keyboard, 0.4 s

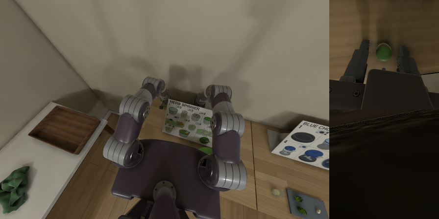R 285 849 508, 5 99 16, 95 0 -31, 37. L 26 847 550, 13 98 18, 80 0 -59, 46. Base. Camera 871, 0 86 51, 100 0 0

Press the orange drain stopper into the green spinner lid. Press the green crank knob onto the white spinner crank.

L> f3 s1
